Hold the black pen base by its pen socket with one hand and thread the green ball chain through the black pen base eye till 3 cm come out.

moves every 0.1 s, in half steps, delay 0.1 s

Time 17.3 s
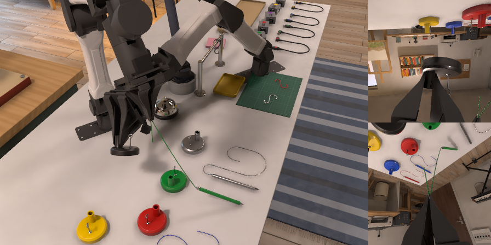C541 R480612379534581453586493550002 L456640394469503405592476469016

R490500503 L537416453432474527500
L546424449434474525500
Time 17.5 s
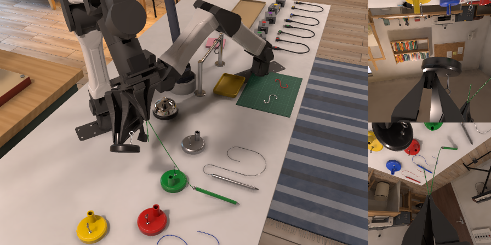C541 R479612379534581453586493550002 L458635391477483404595476481016

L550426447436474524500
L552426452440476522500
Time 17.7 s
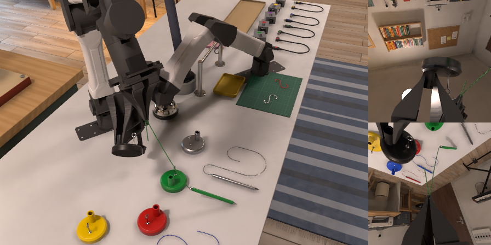C541 R478612379534581453586493550002 L462633385485466407597478492016

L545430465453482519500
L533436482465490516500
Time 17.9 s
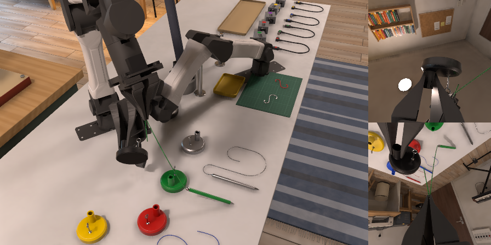C541 R479612379534581453586493550002 L466631380493452412598481503016

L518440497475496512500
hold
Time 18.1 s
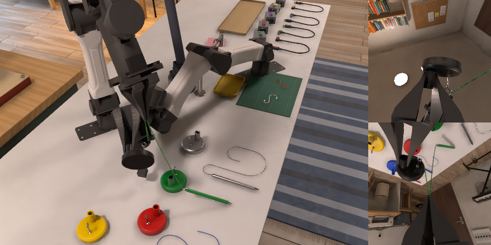C541 R478612379534581453586493550002 L468630378497448415598483508016

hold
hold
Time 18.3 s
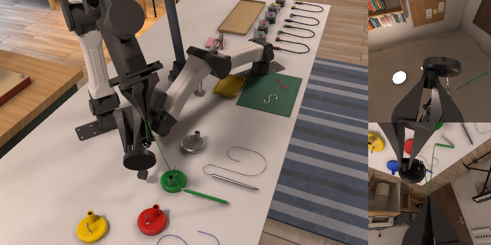C541 R479612379534581453586493550002 L468630377498447416598483508016

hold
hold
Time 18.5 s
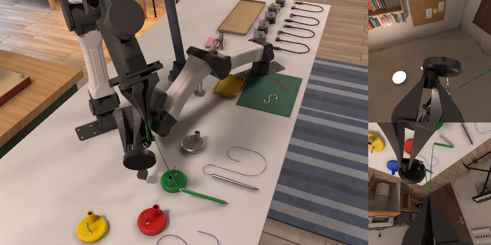C541 R479612379534581453586493550002 L468630377498446416598483508016

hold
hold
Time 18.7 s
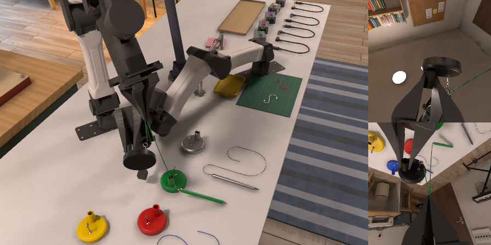C541 R478612379534581453586493550002 L468630377498446416598483508016

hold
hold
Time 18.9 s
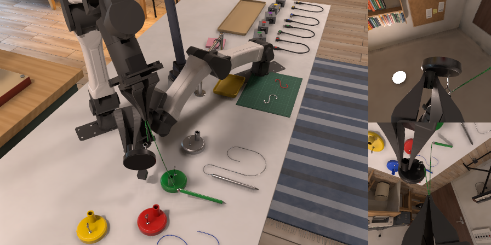C541 R478612379534581453586493550002 L468630377498446416598483508016

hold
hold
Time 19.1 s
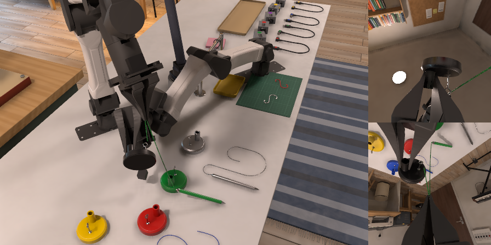C541 R478612379534581453586493550002 L468630377498446416598483508016

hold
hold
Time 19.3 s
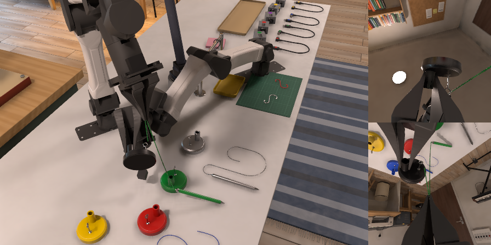C541 R478612379534581453586493550002 L468630377498446416598483508016

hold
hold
